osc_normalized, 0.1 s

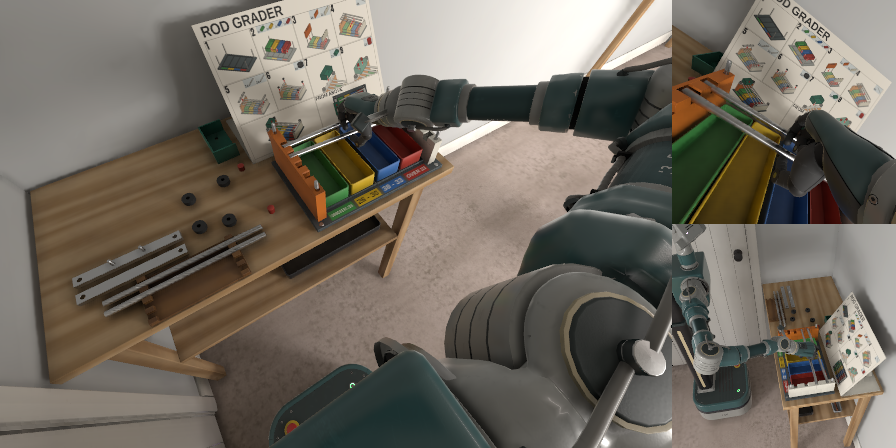R 551 -352 79, 23 11 -97, 97 0 23, 9, tips 18 30 106, 18 64 107, 7 44 71, -10 41 61, -22 40 56. Base. Head -32 59. Camera 110 -41 565, 44 -27 -85, -53 -85 0

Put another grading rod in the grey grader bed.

[0.000, 0.000, 0.000, 0.000, 0.000, 0.000, 0.81, 0.000, 0.000, 0.000, 0.000, 0.000, 0.000, 0.000, 0.000, 0.000, 0.000, 0.000, 0.000, 0.000, 0.000, 0.000, 0.000, 0.000, 0.000, 0.000, 0.000]
